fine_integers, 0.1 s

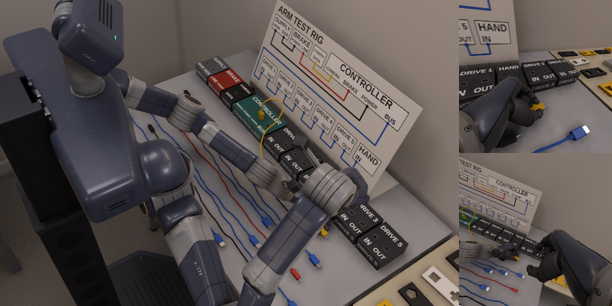R 385 -375 312, -1 34 -94, 100 1 0, 15, tips 15 26 125, 15 68 126, 6 44 74, -10 40 66, -22 39 59. L 480 -306 16, -4 -67 -74, -100 6 1, 3, tips 15 -33 124, 16 -59 125, 6 -44 67, -10 -40 59, -21 -39 54. Base. Camera -115 -774 1117, 35 57 -74, 85 -53 0
38516,-37516,31236,-20227,-20414,-3493,1505,1497,2596,12456,1530,6829,12560,648,4373,7421,-960,4010,6569,-2153,3923,5946,47963,-30551,1589,17399,-18328,6572,310,1509,-3328,12405,1571,-5870,12531,640,-4405,6715,-962,-3999,5947,-2093,-3938,5401,0,0,0

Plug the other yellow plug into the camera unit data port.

38513,-37505,31241,-20229,-20416,-3489,1539,1490,2573,12473,1511,6806,12558,607,4382,7411,-967,4084,6495,-2131,3920,5919,47950,-30360,3485,17355,-18360,6548,0,1900,-6208,11127,2180,-2915,11086,637,-4399,6509,-969,-4059,5774,-2072,-3936,5232,7,-5,0
